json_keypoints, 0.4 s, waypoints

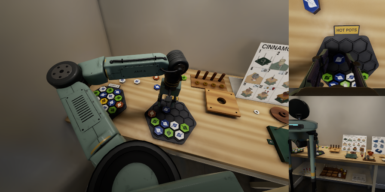R 542 -184 55, 0 -1 -100, -40 -92 1, 50. Base. Head -10 52. Camera 230 -13 541, 61 -11 -79, -17 -98 0
{"arm": {"points": [541.9, -183.1, 175.3, 556.0, -151.6, 55.1, 527.7, -216.0, 55.5]}, "base": [0.0, 0.0, 0.000], "head": [-0.174, 0.905]}

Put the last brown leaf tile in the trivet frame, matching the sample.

{"arm": {"points": [690.8, -189.5, 186.9, 713.2, -162.6, 66.8, 669.2, -217.5, 67.0]}, "base": [0.0, 0.1, 0.000]}
